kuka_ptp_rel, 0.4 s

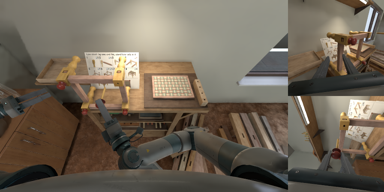R joints 30 5 -97 129 -55 -79 -22, 389 198 356, 82 56 5, 0 9 -100, 38. L joints 21 91 -68 89 -149 -48 48, 517 560 273, 75 -61 -24, -59 -79 16, 54. Torso joints 919. Base. Head 0 54. Camera 126 5 794, 58 0 -81, 0 -100 0

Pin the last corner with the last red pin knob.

R: PTP_REL {A1 1.33, A2 8.43, A3 0.08, A4 1.38, A5 -1.30, A6 4.74, A7 6.23}
R: GRIP(27.7)
L: PTP_REL {A1 0.00, A2 -0.06, A3 0.00, A4 -0.06, A5 -0.04, A6 0.00, A7 0.02}
